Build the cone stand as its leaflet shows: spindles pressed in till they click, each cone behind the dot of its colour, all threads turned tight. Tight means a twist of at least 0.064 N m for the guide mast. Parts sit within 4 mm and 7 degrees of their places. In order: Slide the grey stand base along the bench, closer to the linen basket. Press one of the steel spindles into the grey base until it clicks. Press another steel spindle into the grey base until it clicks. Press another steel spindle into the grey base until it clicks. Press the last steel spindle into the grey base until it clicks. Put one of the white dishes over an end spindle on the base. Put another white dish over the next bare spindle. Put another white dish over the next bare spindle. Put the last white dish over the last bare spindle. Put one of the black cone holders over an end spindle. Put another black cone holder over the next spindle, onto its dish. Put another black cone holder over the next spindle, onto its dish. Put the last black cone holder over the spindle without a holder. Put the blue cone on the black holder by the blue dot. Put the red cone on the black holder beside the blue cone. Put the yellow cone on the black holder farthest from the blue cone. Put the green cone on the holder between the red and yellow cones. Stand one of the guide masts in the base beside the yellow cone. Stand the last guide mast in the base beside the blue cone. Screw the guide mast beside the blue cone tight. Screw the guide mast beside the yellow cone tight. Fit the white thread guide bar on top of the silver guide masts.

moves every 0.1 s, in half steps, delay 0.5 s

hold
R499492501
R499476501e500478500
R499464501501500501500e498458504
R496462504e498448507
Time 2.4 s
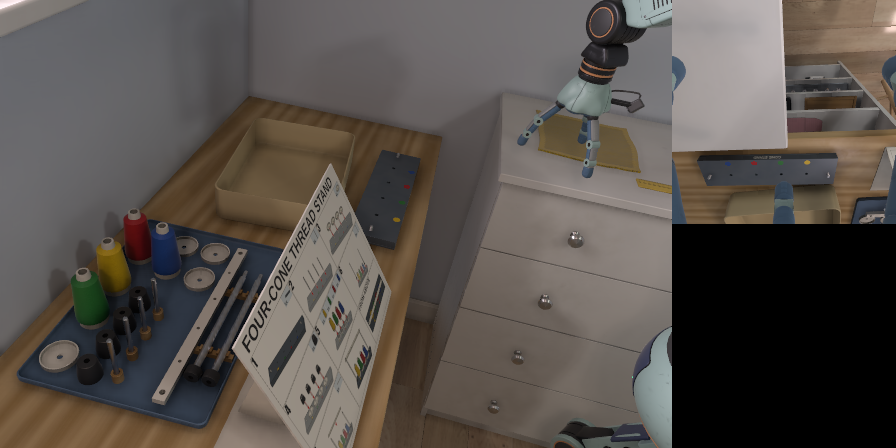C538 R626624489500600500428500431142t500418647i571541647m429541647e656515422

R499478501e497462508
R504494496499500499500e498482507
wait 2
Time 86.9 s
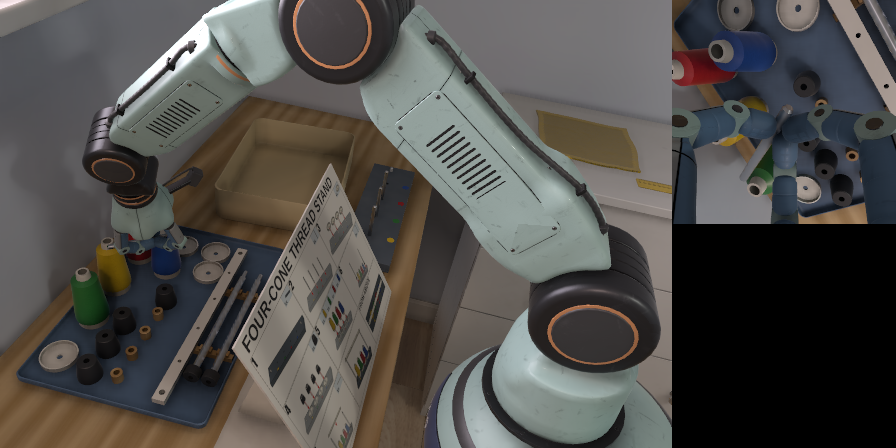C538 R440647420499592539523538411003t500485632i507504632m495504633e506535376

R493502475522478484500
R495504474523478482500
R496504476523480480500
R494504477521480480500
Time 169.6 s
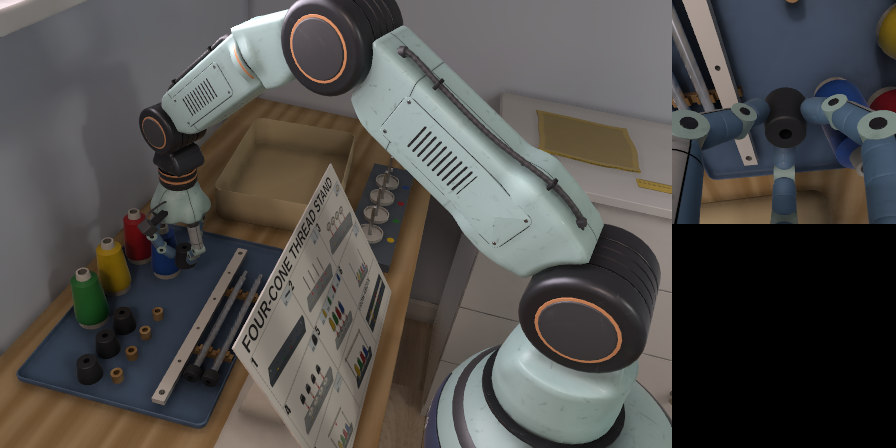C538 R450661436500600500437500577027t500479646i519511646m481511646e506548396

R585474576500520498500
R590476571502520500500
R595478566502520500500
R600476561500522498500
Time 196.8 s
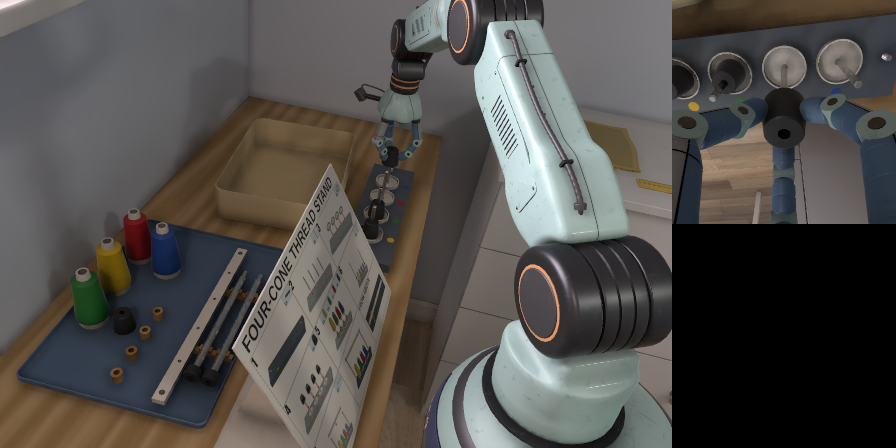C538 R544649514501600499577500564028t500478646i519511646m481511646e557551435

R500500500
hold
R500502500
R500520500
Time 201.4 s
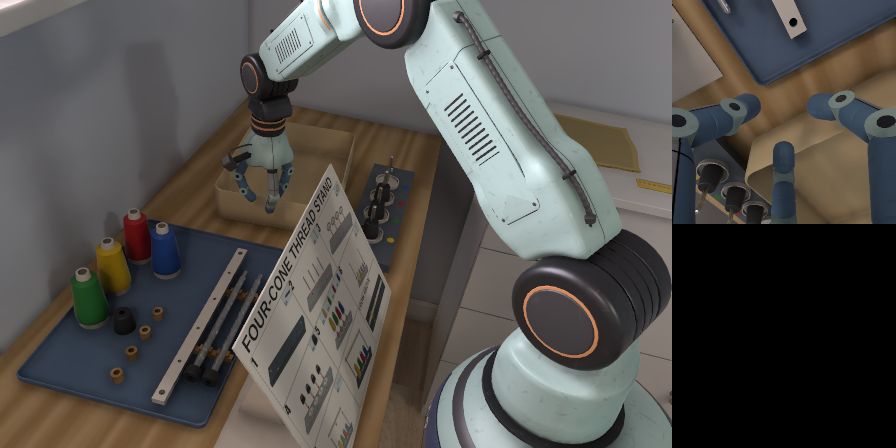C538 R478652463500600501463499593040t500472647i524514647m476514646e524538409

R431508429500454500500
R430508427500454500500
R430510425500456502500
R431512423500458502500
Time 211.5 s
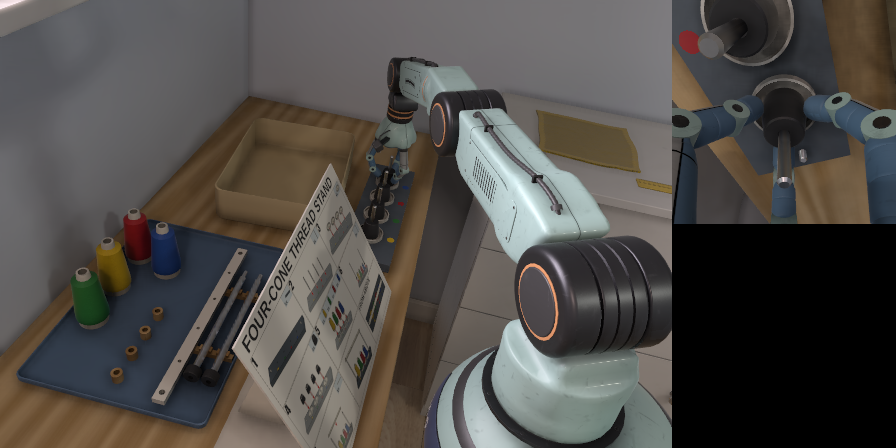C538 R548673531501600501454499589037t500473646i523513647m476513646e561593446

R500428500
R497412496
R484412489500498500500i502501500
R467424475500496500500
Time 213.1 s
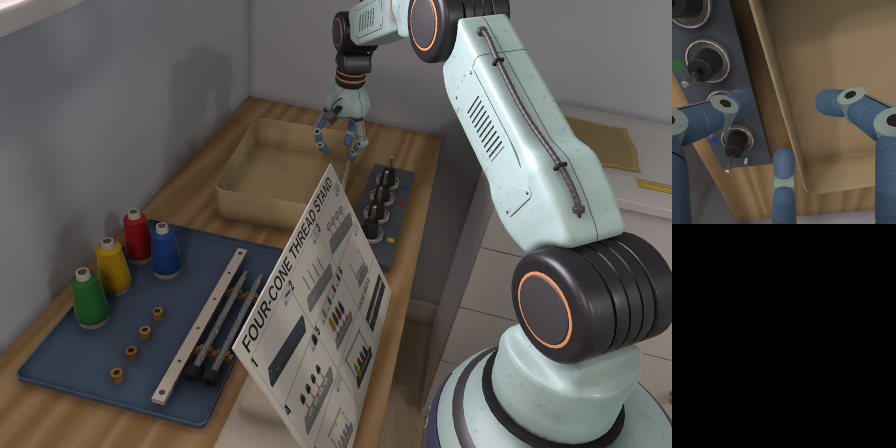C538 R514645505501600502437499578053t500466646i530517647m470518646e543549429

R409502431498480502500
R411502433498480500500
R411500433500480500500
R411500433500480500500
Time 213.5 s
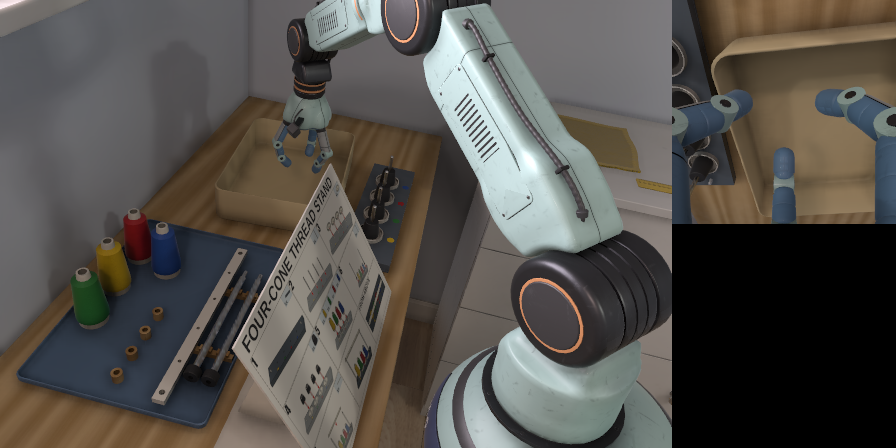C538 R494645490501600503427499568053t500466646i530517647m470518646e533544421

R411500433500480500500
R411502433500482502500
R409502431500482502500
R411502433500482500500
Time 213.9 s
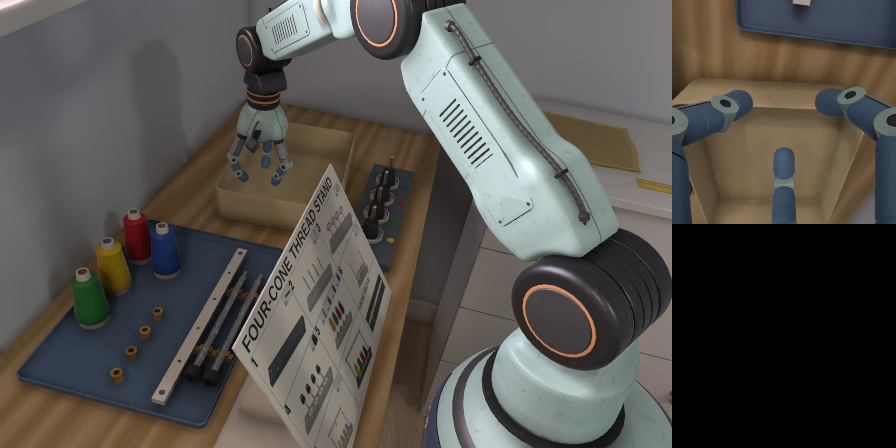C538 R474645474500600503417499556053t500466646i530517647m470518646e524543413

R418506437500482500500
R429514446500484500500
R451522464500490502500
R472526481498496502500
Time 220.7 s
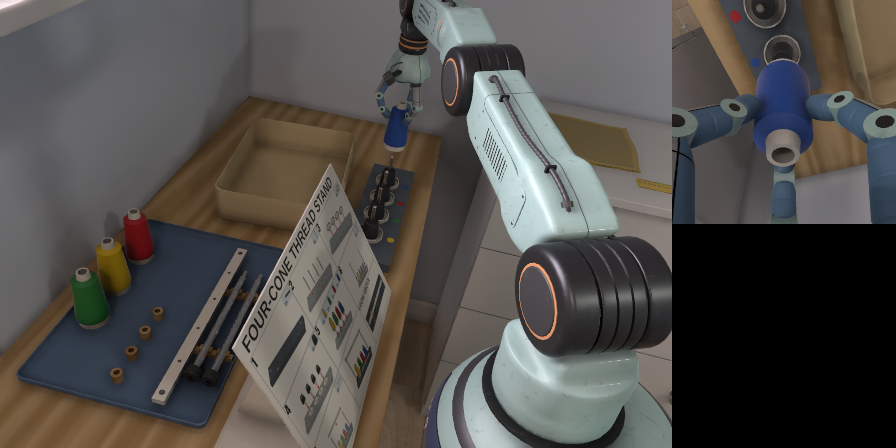C538 R548634532501600503455498589038t500472646i523513646m477514646e561575444

R500560500
R500562500
R500560500
R500550500
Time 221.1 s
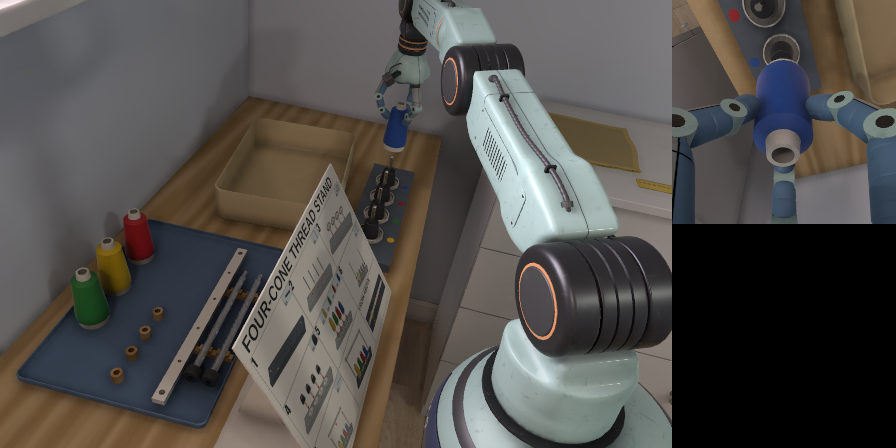C538 R548635532502600503455498589038t500472646i523513646m477514646e561575444

R498538500
R498530500
R500522500t500508498i490493496m509495497
Rt500503499i497498499m503498499
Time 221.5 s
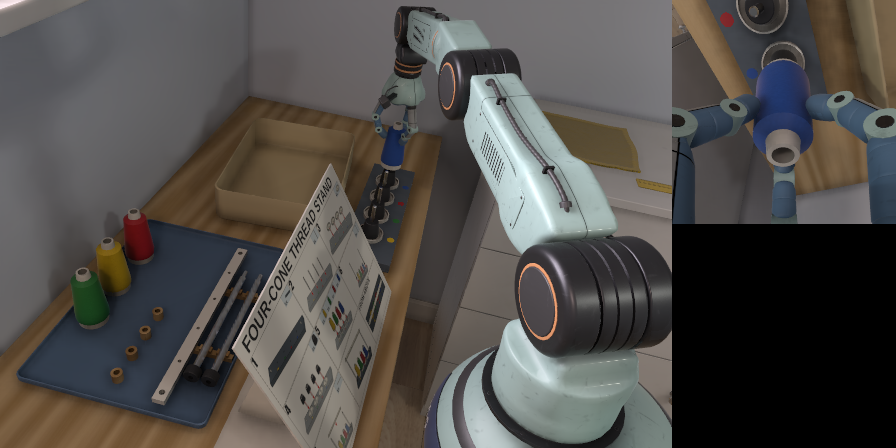C538 R548648532502600503455499589038t500472646i523513646m477514646e560577445

Rt500499500i501501500m499501500
R500500500t500497500i503502500m497502500
Rt500495500i504502500m496502500
hold
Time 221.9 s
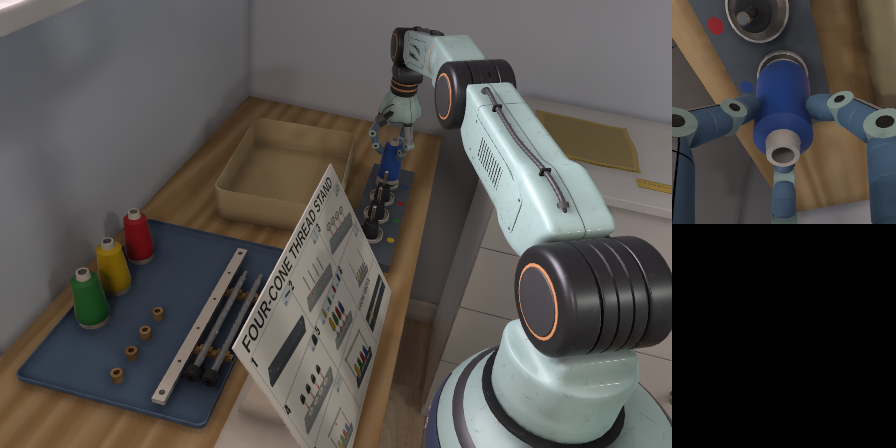C538 R548658532502600503455499589038t500472646i523513646m477514646e560581445

Ri504502500m497502500
Rm498501500
Rm498501500
Rt500499500i501501500
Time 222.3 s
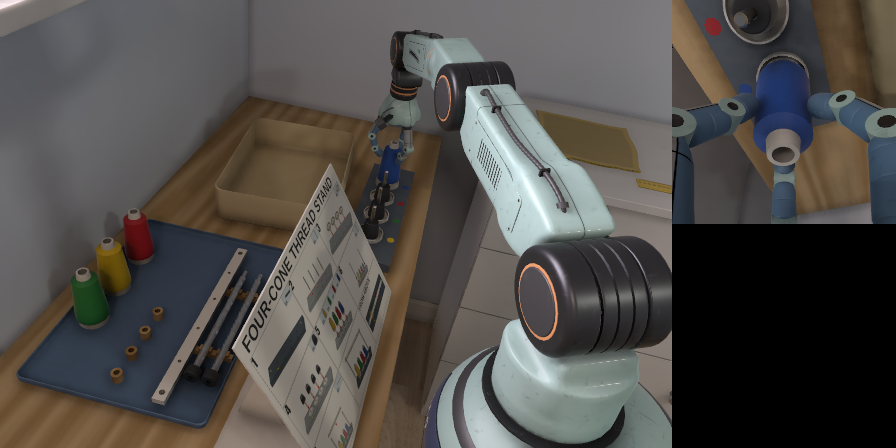C538 R548659532502600503455498589042t500470646i525514647m475515646e560582445

hold
hold
R500480500
R498458500
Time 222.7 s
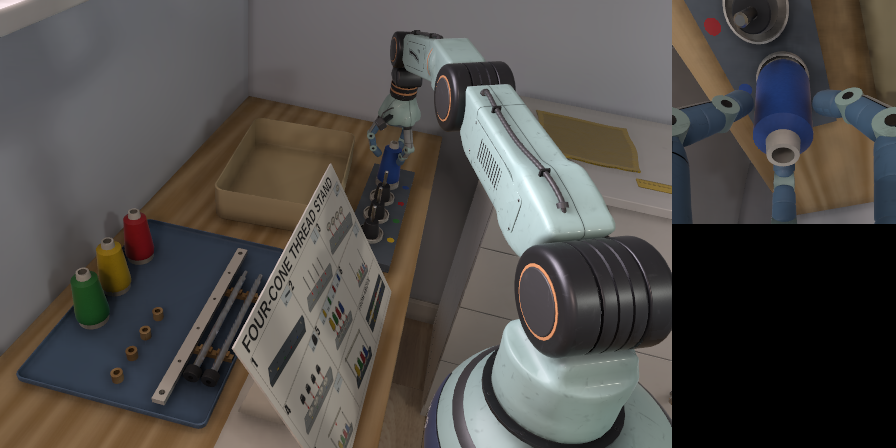C538 R548659532502600503455498589050t500466646i529516646m472517646e560582445

R491442494500498500500
R477436486
R450444470500494500500
R425460454500490500500
R411476445500488500500
R404488442500486500500
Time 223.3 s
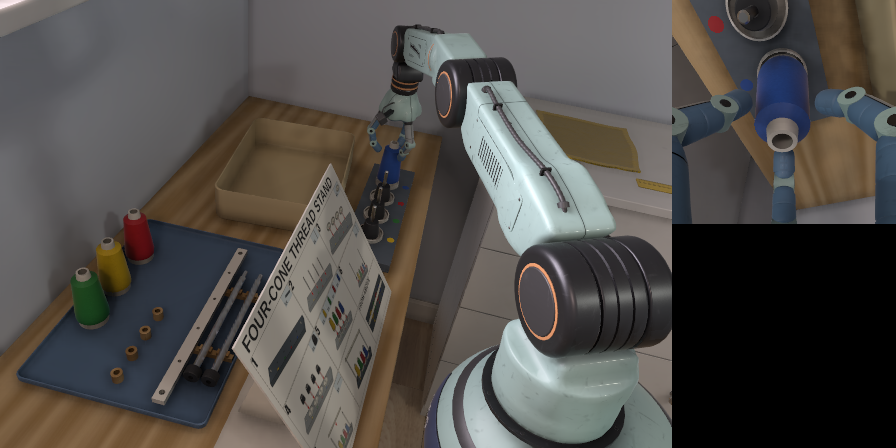C538 R548655532502600503455498589052t500465646i530517646m471517646e560580445

R404498440500486500500
R406502441500486502500
R404502442500484502500
R402502442500484502500
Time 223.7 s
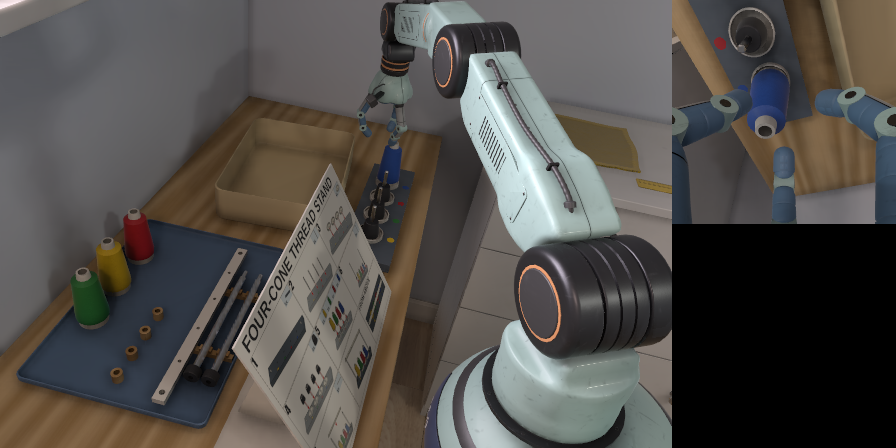C538 R538643526502600503450498587052t500465646i530517647m471517646e554564440

R404504442498486502500
R404504440500486502500
R406504441500486502500
R404502442500484502500
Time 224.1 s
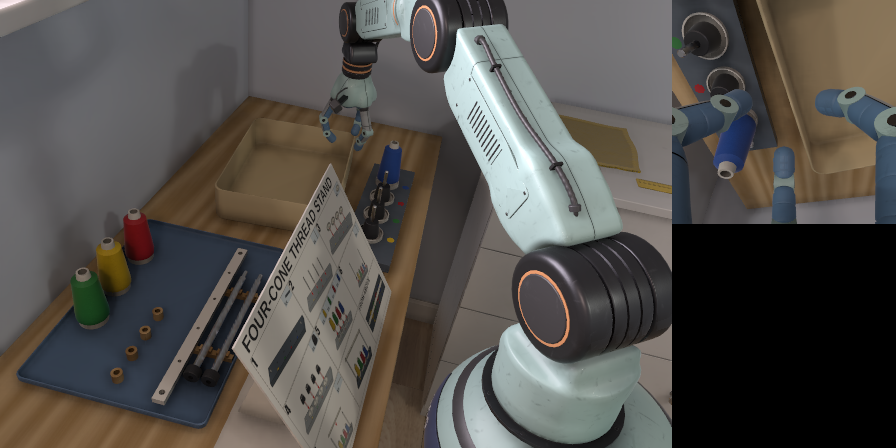C538 R517642513501600504442497581052t500465646i530517646m471517646e543553432

R404504442500484502500
R402504442500486502500
R404504442500486500500
R404504440500484500500
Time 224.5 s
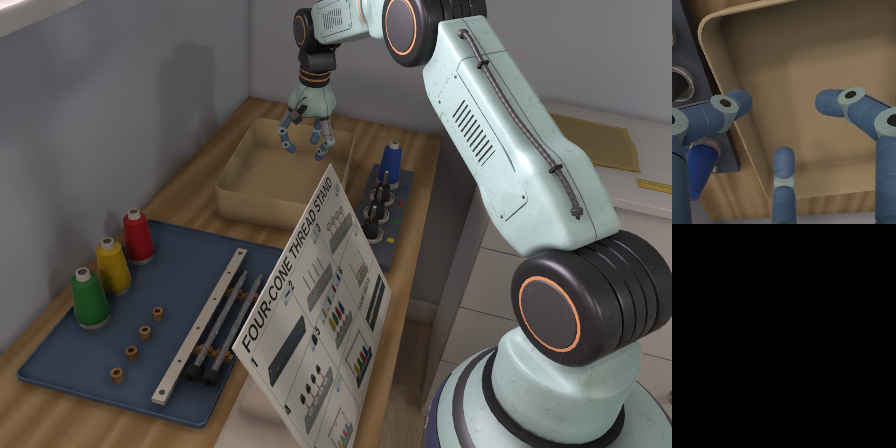C538 R496643499500600505433496574052t500465646i530517647m471517646e533549424

R404502442502484502500
R404502442502486502500
R404504442500486502500
R404504442500486502500
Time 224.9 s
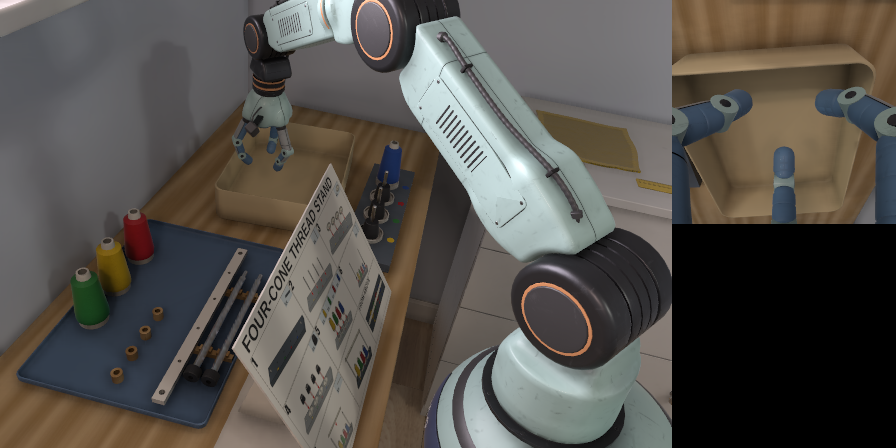C538 R475643487498600505425495566052t500465646i530517647m471517646e524550418

R404504442500486502500
R405504444502486502500
R411510447502488502500
R423518455500490502500
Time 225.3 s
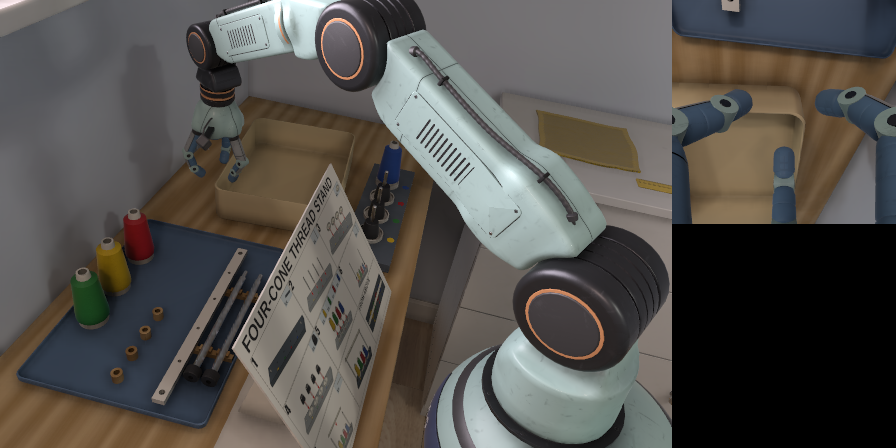C538 R454644474498600506418495557052t500465646i530517647m471517646e513554412

R448524469
R473528483500496500500
R489518494
hold
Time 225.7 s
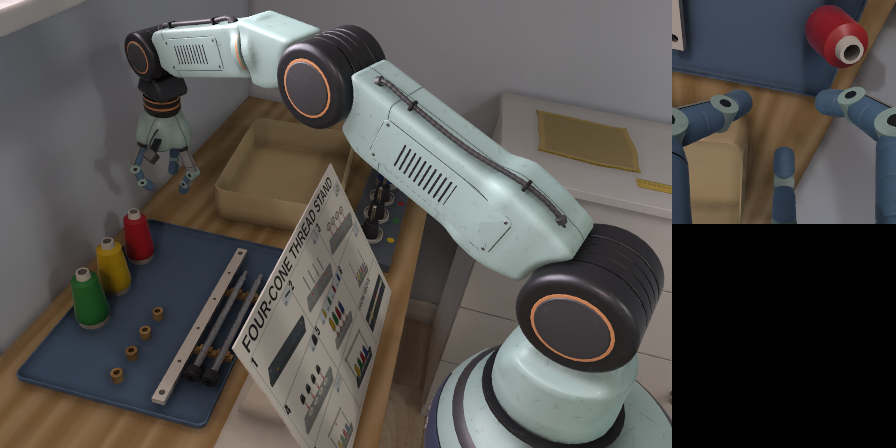C538 R433645461497600507412494547052t500465646i530517647m471517646e503565406

hold
hold
R500520500
R500542500
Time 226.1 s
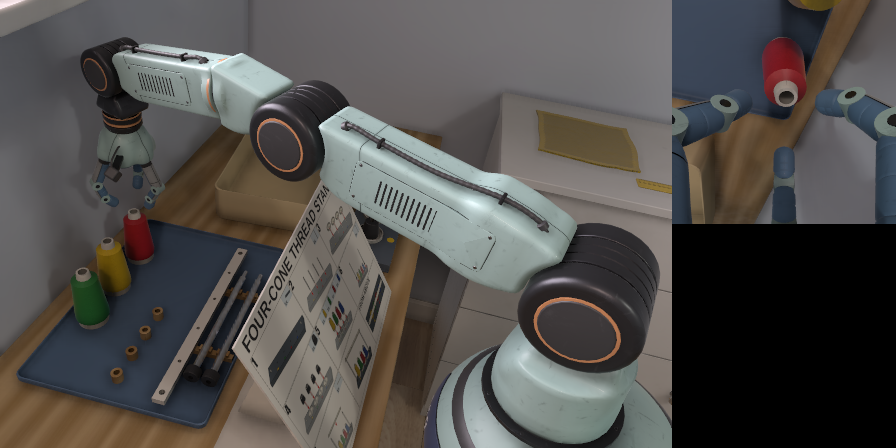C538 R421649453496600507410493543052t500465646i530517647m471517646e497582403

R500554500
R500552500
R498542500
R498532500
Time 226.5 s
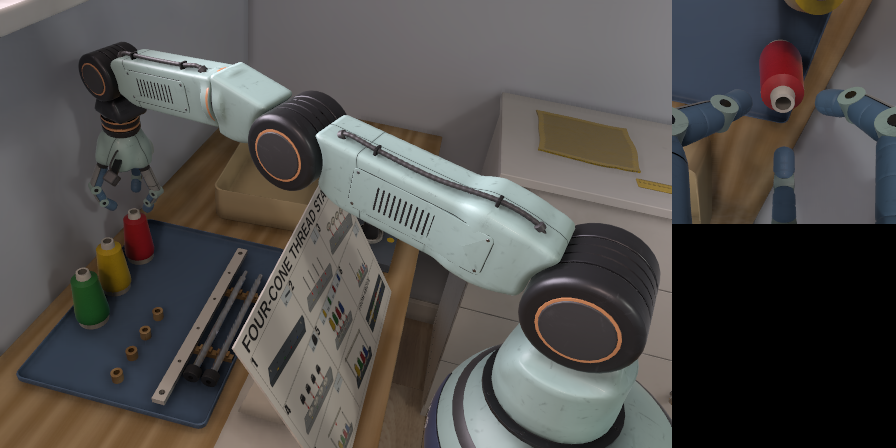C538 R420651453496600507410493542052t500465646i530517647m471517646e497584403

R500518500
hold
hold
Rt500505500i496498500m504498500
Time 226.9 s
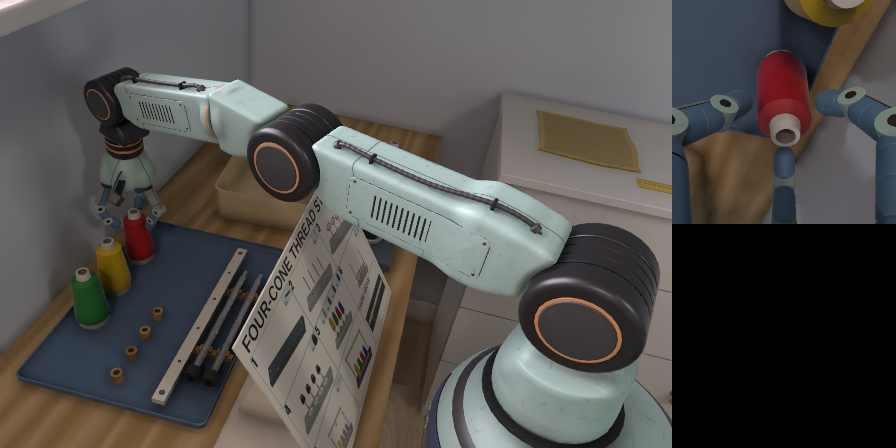C538 R420662453496600507410494543052t500465646i530517647m471517646e496588403

hold
Ri496498500m504498500
Rt500505500i496498500m504498500
Ri496498500m504498500
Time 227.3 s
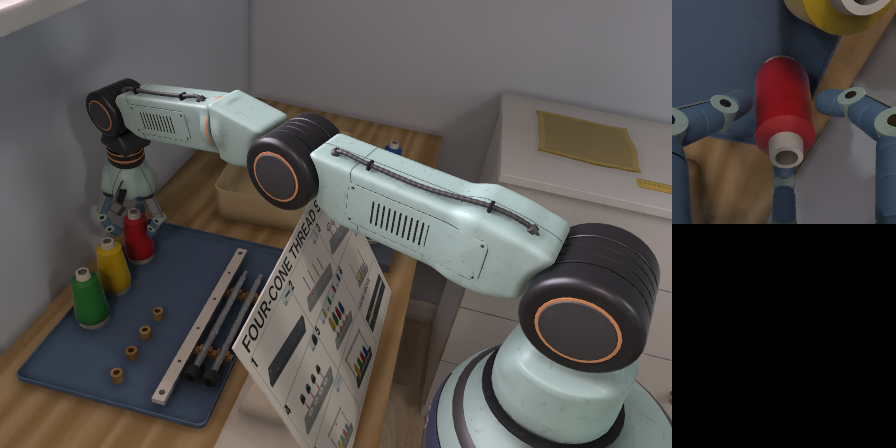C538 R420665453496600507410493542052t500465646i530517647m471517646e496591403

Rt500505500i496498500m504498500
Rt500502499i497498499m502498499
Rt500506498i492495497m507495497
Rt500510496i487492494m512492494
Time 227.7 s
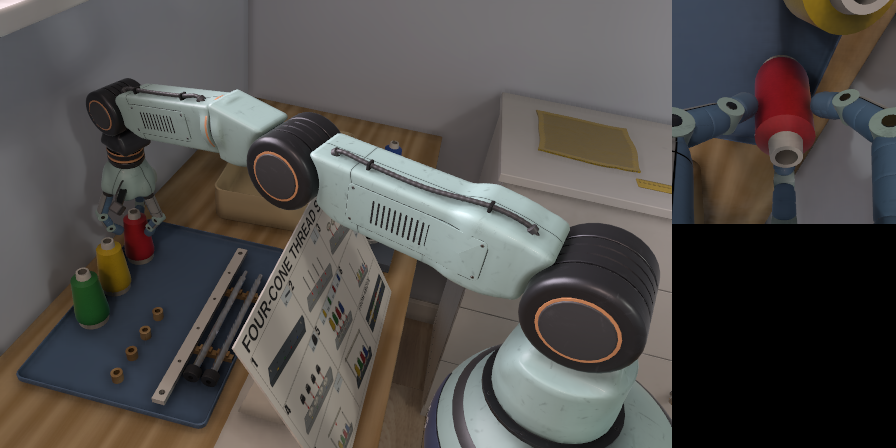C538 R420665453496600507410493542044t500470646i526515646m474515646e496591403

Rt500511496i486492494m514492494
hold
Rm513493495
hold
hold
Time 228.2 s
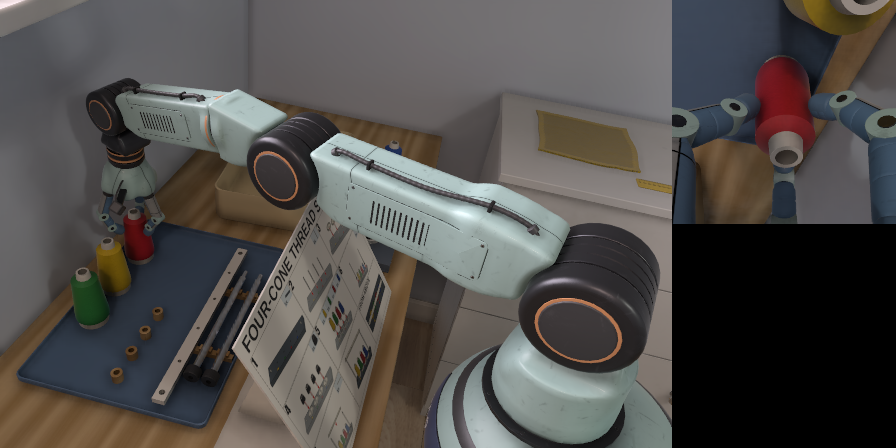C538 R420665453496600507410493542039t500472647i524514647m476514646e496591403

R502478502
R509454505500502500500
R536438518500506500500
R564438531500512500500
R587444541498516500500
R599458545498518500500
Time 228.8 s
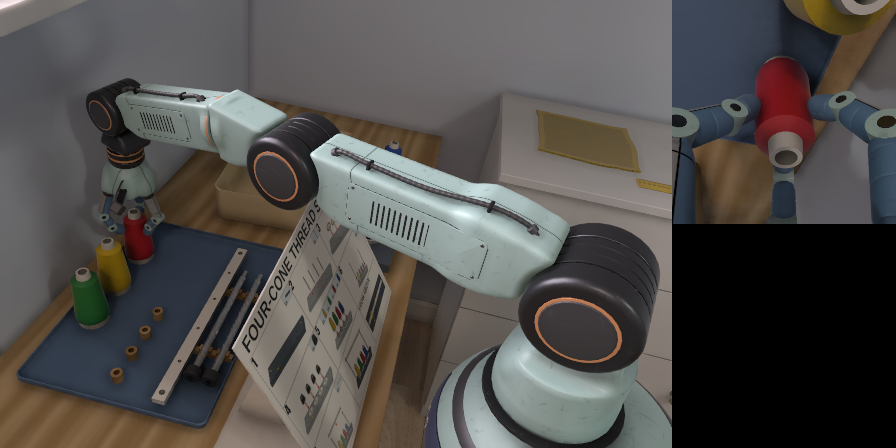C538 R420665453496600507410494542038t500473646i524514646m477513646e496591403

R602470549500518498500
R604476551500520498500i488491495
R604480551500522498500
R604480551500522498500
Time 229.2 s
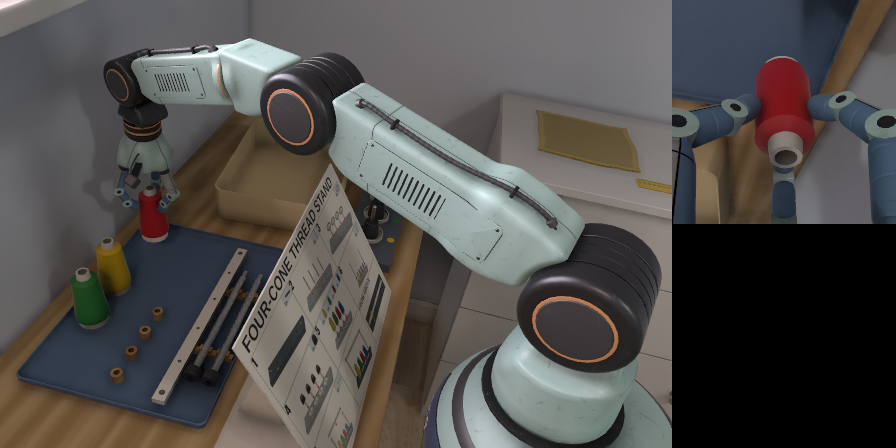C538 R430652458496600508413493548038t500473646i524514646m477513646e500571404

R604480551500522498500
R604480551500522498500
R602480551500522498500
R602480551500524498500
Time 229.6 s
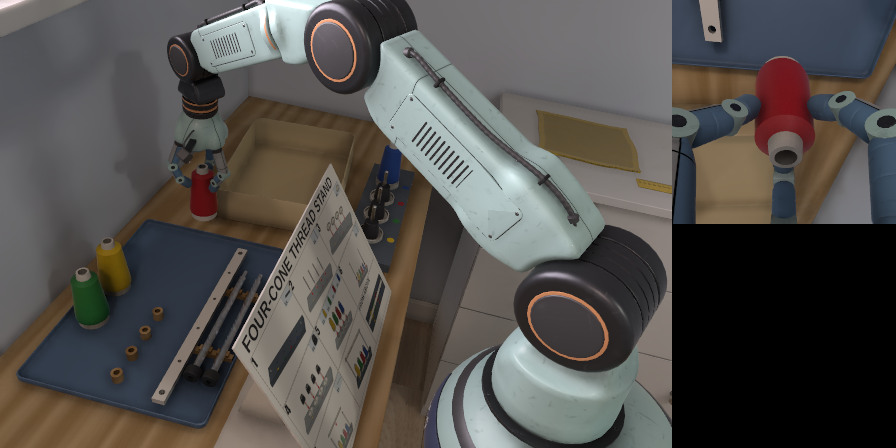C538 R453646469497600508421493561038t500473646i524514646m477513646e512552408

R602480549500524498500
R602480551500524500500
R602482549500524500500
R604482551500524498500
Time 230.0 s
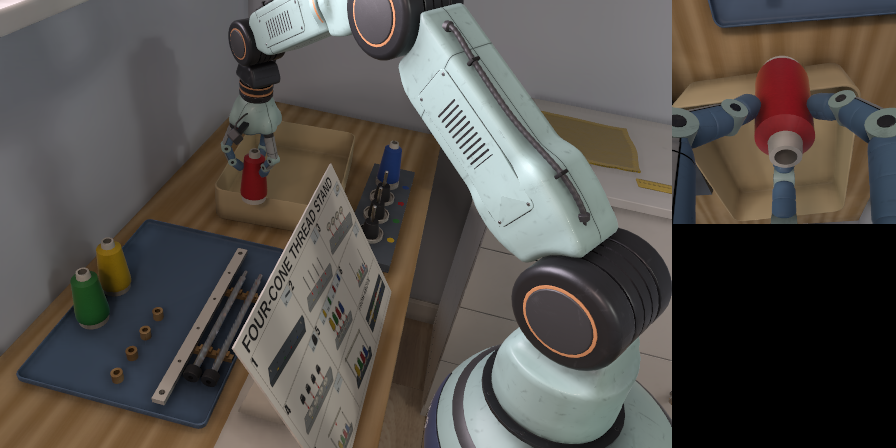C538 R476641480499600508432494573038t500473646i524513646m477513646e523543412

R604480551502524498500
R604480551502524498500
R602480549500524500500
R602480551500524500500
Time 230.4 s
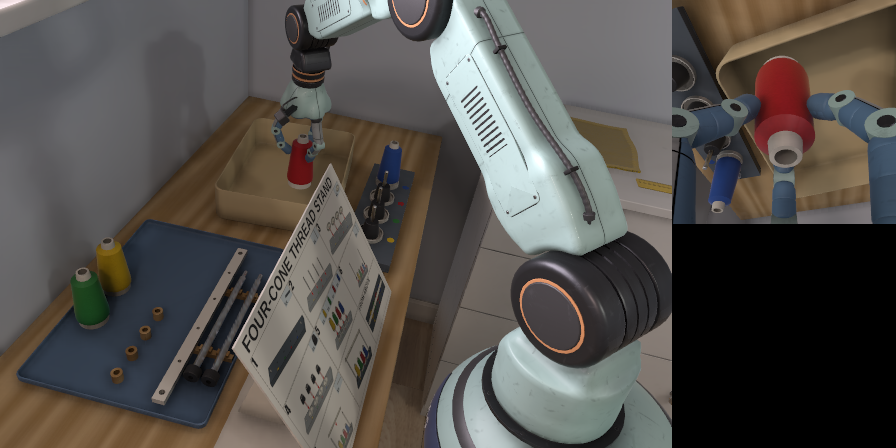C538 R498637491500600507446494584038t500473646i524513646m477513646e534538417

R598486548502520500500
R585496542502518500500
R560510530500512498500
R536522518500508498500
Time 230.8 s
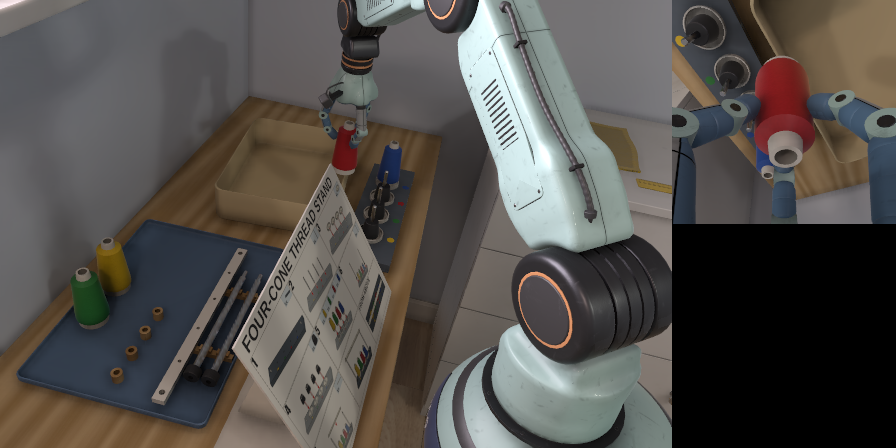C538 R521633502502600508463494593038t500473646i524513646m477513646e544537421

R516516507
R502504502502500500500
hold
hold
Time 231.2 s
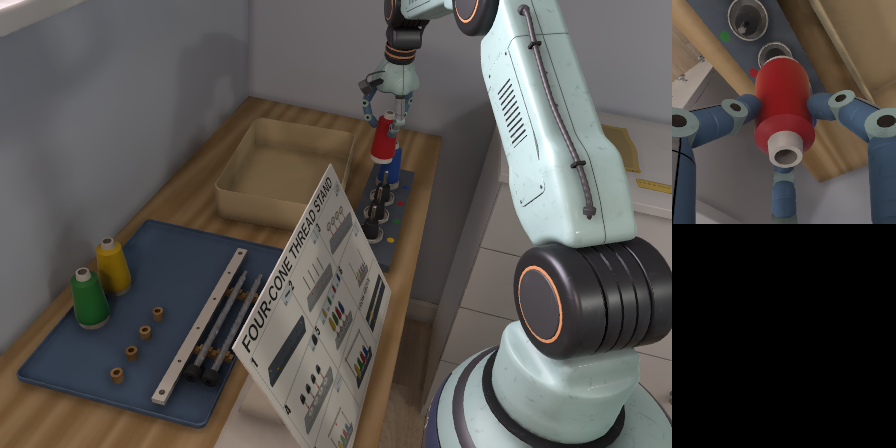C538 R541631512502600508477493597038t500473646i524513646m477513646e554539427

R498518500498500498500
R498540502496500499500
R498554502
R500560500
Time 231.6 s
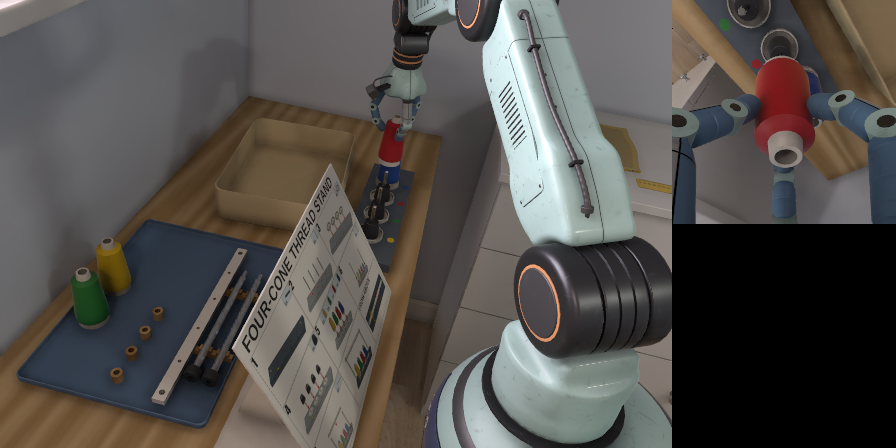C538 R544634514503600508479493597038t500473646i524513646m477513646e556541429

R500564498
R500560500t500511496i487493495m511493496
R500548500
R500540500
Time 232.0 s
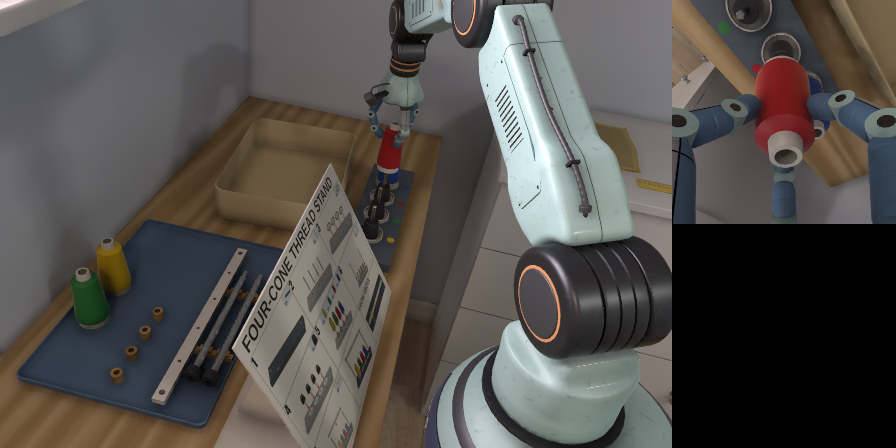C538 R544639514504600506479495598038t500473646i524513646m477513646e556544431

R500530500
R500522500t500508497i491494496m509495496
R500510500t500503499i497498499m503498499
Rt500499500i501500500m499501500
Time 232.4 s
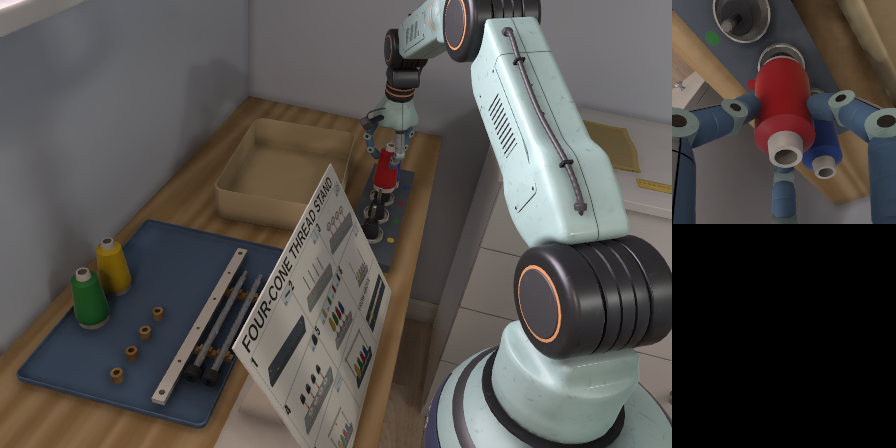C538 R544653514504600506479495598038t500473646i524514646m477513646e555550434

Rt500497500i503502500m497502500
Rt500495500i504502500m496502500
Rt500494500i505503500m495503500
Rt500496500
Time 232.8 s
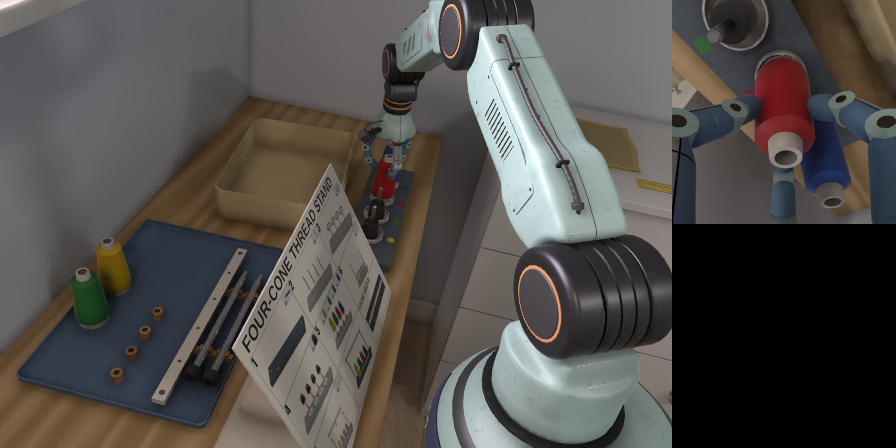C538 R544659514504600506479495598038t500473646i524514646m476513646e554554436

Ri502501500
hold
hold
R500480500
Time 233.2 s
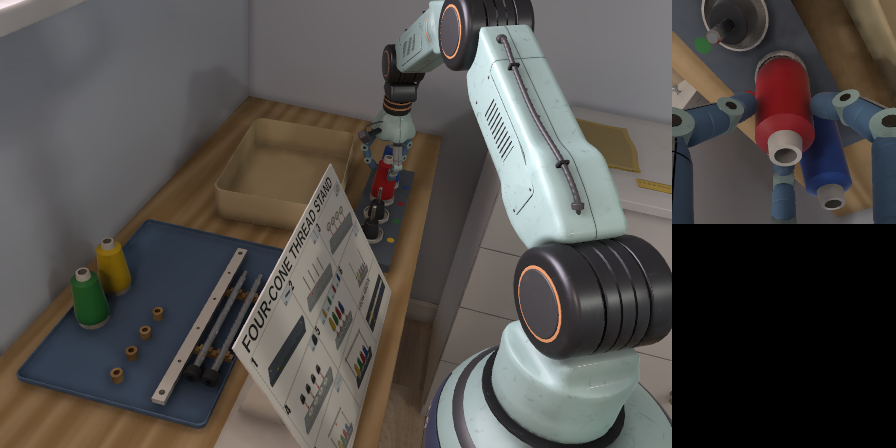C538 R544659514504600506479495598046t500469646i527516646m473515646e554554436

R500458498
R490440492500498500500
R475436484500496500500
R448444469498492500500
R422462451498486498500
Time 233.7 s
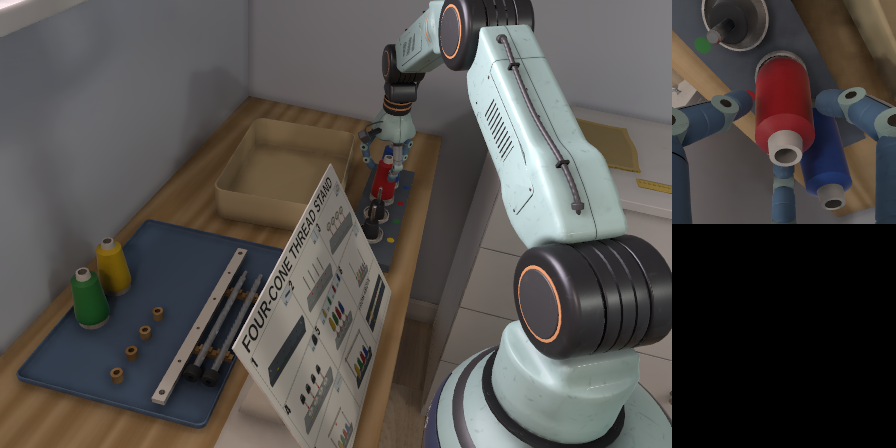C538 R544659514504600506479495598053t500466646i530517647m470517646e554554436

R409478443498482498500
R406490440498482500500
R406498440498482500500
R404502438496480499500
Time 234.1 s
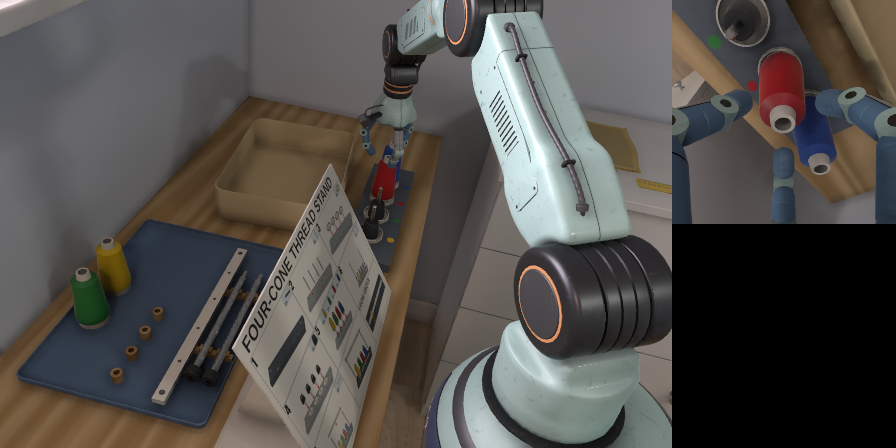C538 R541647512503600506477494597053t500466646i530517647m470517646e554547432

R404502440496480501500
R404504438496480501500
R404504438498480500500
R404504440498480500500
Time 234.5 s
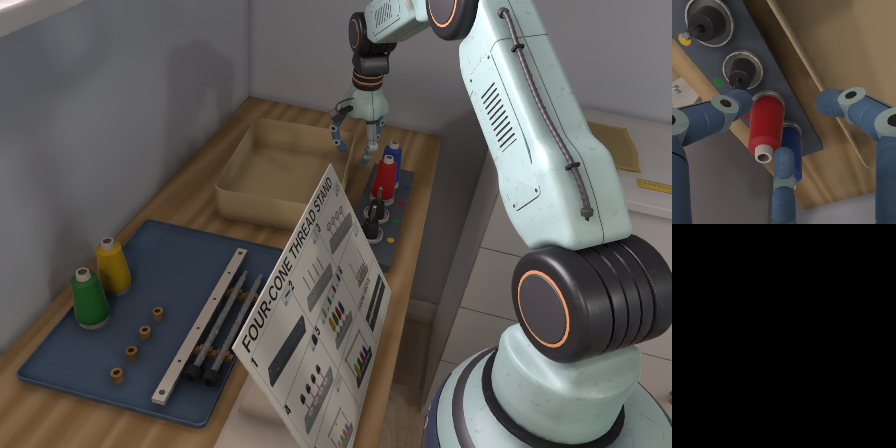C538 R523642501503600506466496594053t500466646i530517647m470517646e545539424

R406504440496480501500
R406504440496480501500
R404502440498480502500
R404504440498480502500
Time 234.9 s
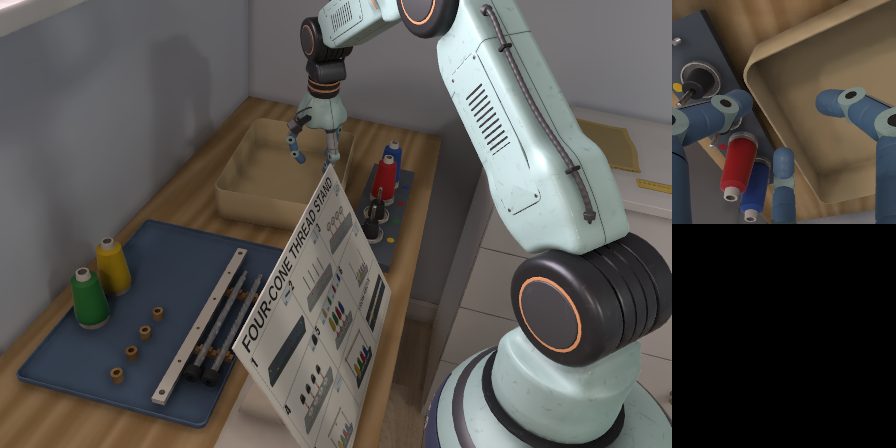C538 R502642487503600504452498588053t500466646i530517647m470517646e535538417

R404504438496480501500
R404504440496480501500
R406504440498482502500
R406504438498482502500
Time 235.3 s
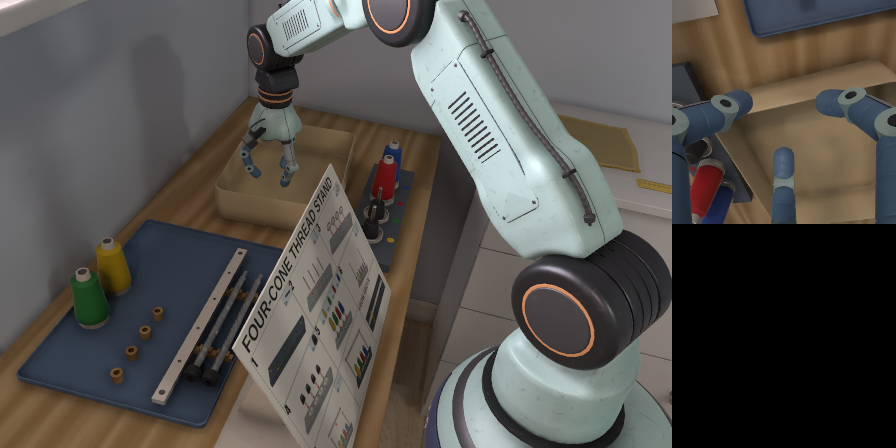C538 R481643473503600503439499579053t500466646i530517647m470517646e525539411

R404504438498482500500
R404504442498482502500
R404504440498482502500
R404504440498484502500
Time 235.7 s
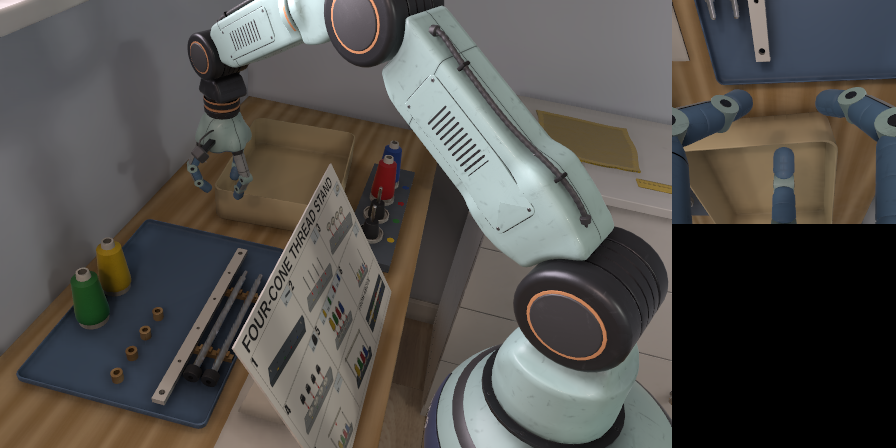C538 R460644460502600502428501569053t500466646i530517647m470517646e515544405

R413510444498486502500
R424516451498486500500
R445524467500490500500
R468528481500496502500
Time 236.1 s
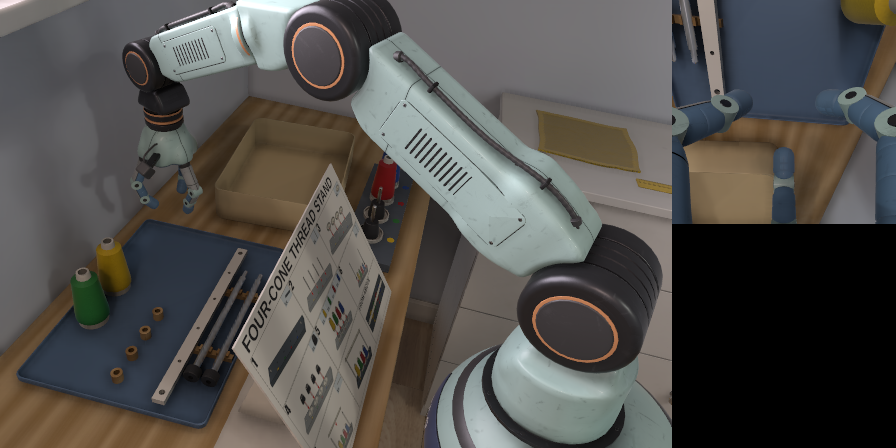C538 R439644446502600501419501558053t500466646i530517647m470517646e505552400

R486518492
R498506498
hold
hold
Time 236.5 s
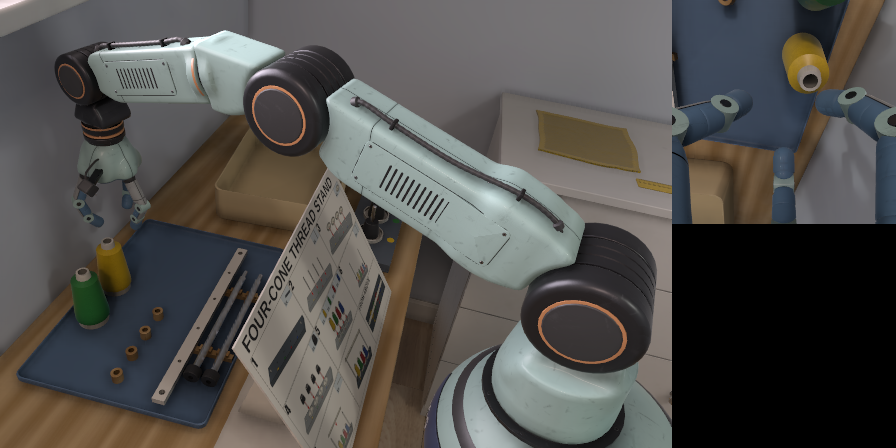C538 R420646434501600500413501549053t500466646i530517647m470517646e495569395

R500520502
R500542502
R500554500
R500552500
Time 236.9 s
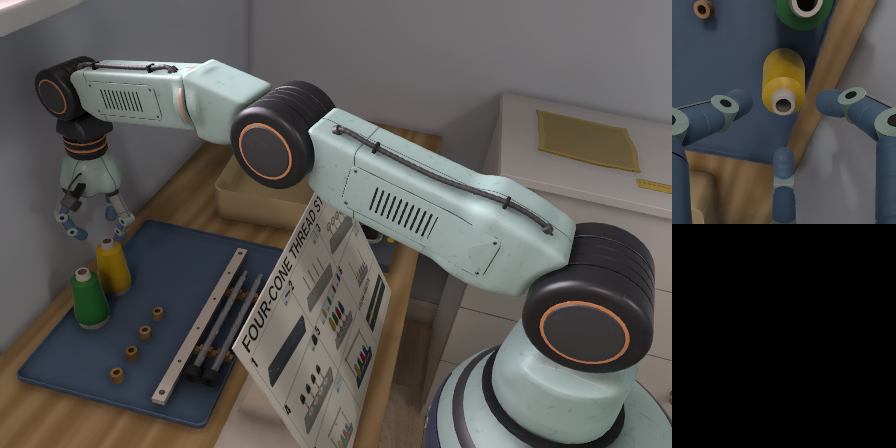C538 R415650431501600500412501547053t500466646i530517647m470517646e493577394

R500542500
R500532500
R500516500
hold
